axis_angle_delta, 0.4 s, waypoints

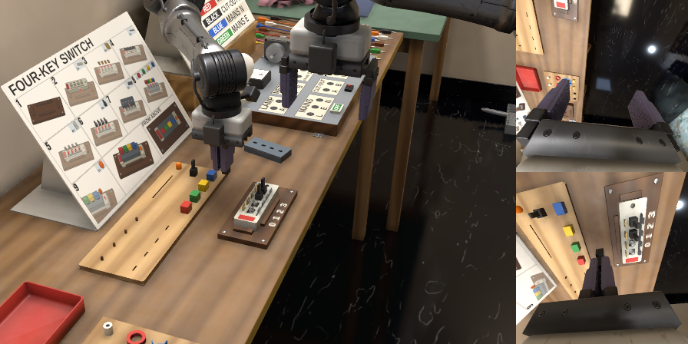R 318 -264 911, 0 0 -100, 0 100 0, 4. L 477 -39 1141, 0 0 -100, 0 100 0, 94. Base. Camera 1263 151 1528, -80 -29 -53, -35 94 0

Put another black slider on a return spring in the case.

right position: 1.5 5.6 -1.3; rotation: 0.56 -0.77 0.30 0.1; gripper: 0.0
left position: 0.0 0.0 0.0
base: 0.0 0.0 0.0
